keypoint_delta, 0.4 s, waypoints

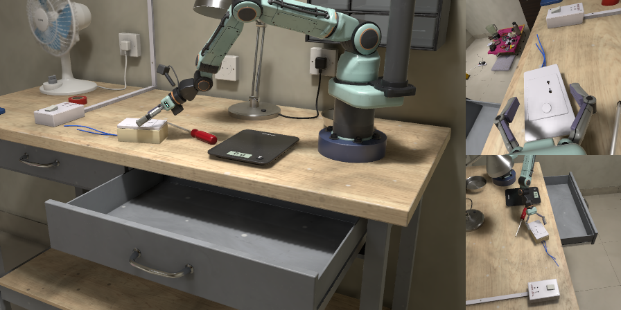R -241 406 1389, -81 56 15, 18 0 98, 83. Camera 617, 0 35 94, 100 0 0

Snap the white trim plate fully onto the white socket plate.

R498510501
